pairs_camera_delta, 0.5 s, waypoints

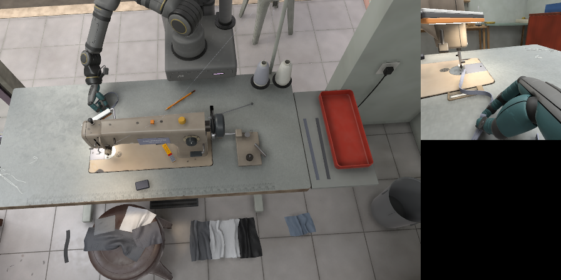R -430 -120 1362, 57 69 44, -60 72 -34, 0, tips 14 31 104, 14 45 105, 6 36 58. Base. Camera 1942, -2 -42 -91

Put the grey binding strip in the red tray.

position x=+0 y=-4 z=-10 grip=+1 thumb thumb_x=-1 thumb_y=+5 thumb_z=-1 index index_x=+1 index_y=-3 index_z=-1 middle middle_x=+0 middle_y=+0 middle_z=-1 | base forward=+0 left=+0 turn_left=+0.0
